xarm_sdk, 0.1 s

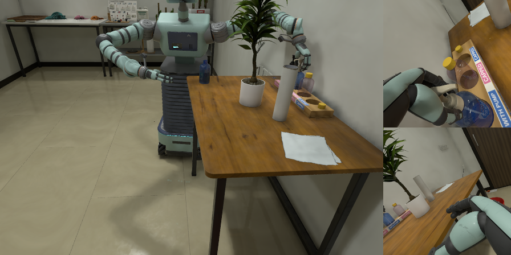R 600 -16 803, -34 92 -21, 94 35 0, 81, tips 13 -7 104, 18 86 105, 3 85 105. L 553 620 864, 0 0 -100, -85 -53 0, 23, tips 13 -20 105, 20 -56 106, 5 -55 106. Base. Camera 1756 185 1180, -87 -6 -49, -8 100 2
right.set_servo_cartesian([599.8, -16.5, 803.4, 179.6, -78.0, 110.9])
right.set_gripper_position(850)
right.move_thumb(12.6, -7.4, 104.2)
right.move_index(17.9, 86.1, 105.2)
right.move_middle(3.3, 85.5, 105.2)
left.set_servo_cartesian([553.1, 619.5, 864.2, -180.0, 0.1, -58.0])
left.set_gripper_position(242)
left.move_thumb(12.6, -20.1, 105.3)
left.move_index(20.2, -55.8, 105.9)
left.move_middle(5.3, -55.4, 105.8)
base.move(0.0, 0.0, 0.0)

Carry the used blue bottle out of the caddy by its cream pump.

right.set_servo_cartesian([600.1, -16.1, 803.2, 179.6, -78.0, 110.8])
right.move_thumb(12.5, -7.9, 104.2)
right.move_index(18.0, 86.5, 105.1)
right.move_middle(3.4, 84.9, 105.3)
left.set_servo_cartesian([553.6, 620.1, 864.4, -180.0, 0.1, -58.0])
left.set_gripper_position(63)
left.move_thumb(14.6, -41.8, 97.3)
left.move_index(18.3, -45.2, 102.0)
left.move_middle(5.3, -46.3, 101.2)
